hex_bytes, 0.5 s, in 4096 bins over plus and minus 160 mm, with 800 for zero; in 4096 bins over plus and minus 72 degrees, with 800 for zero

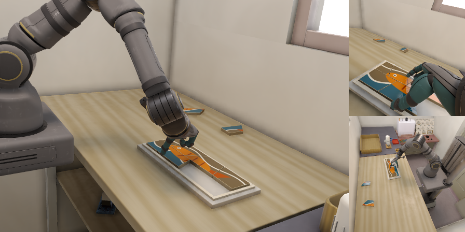R 39 384 867, -22 88 42, 83 -6 56, 47, tips 13 -1 104, 13 80 105, 6 37 62. Base. Camera 431, 3 33 95, 100 -8 0

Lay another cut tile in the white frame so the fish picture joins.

BEBBF697D8C56A963D6BA800800800800800800800800800800800800
